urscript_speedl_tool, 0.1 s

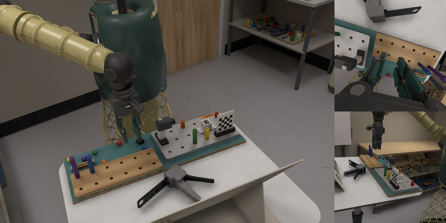R -156 629 766, 1 100 0, -92 1 -40, 30. Camera 785, -3 59 81, 100 6 0

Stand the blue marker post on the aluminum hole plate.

speedl(in_tool([-0.012, 0.234, 0.001, 0.00, 0.00, 0.00]), a=5)
rq_move(187)
